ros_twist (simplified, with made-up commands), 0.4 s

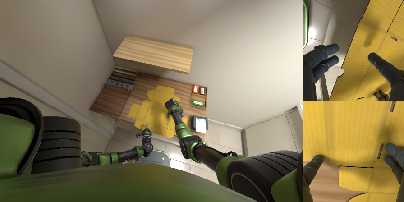R 491 -154 18, 0 1 -100, -3 100 1, 106, tips 0 -62 146, 12 60 146, -12 62 147. L 323 77 25, 45 7 -89, 88 15 45, 49, tips 0 34 146, 12 -33 146, -12 -33 146. Base. Head 8 61. Camera 92 10 982, 48 7 -87, 14 -99 0

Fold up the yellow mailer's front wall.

right_twist: {linear: {x: 0.000, y: 0.000, z: 0.000}, angular: {x: 0.00, y: 0.00, z: 0.00}}
right_gripper: {position: 0.106}
right_thumb: {thumb_x: 0.000, thumb_y: 0.000, thumb_z: 0.000}
right_index: {index_x: 0.000, index_y: 0.004, index_z: -0.001}
right_middle: {middle_x: 0.000, middle_y: -0.004, middle_z: -0.001}
left_twist: {linear: {x: 0.027, y: -0.005, z: -0.024}, angular: {x: 0.03, y: -0.04, z: 0.00}}
left_gripper: {position: 0.050}
left_thumb: {thumb_x: 0.000, thumb_y: 0.000, thumb_z: 0.000}
left_index: {index_x: 0.000, index_y: 0.000, index_z: 0.000}
left_middle: {middle_x: 0.000, middle_y: 0.000, middle_z: 0.000}
cmd_vel: {linear: {x: 0.000, y: 0.000}, angular: {z: 0.000}}
head: {pan: 0.00, tilt: 0.00}
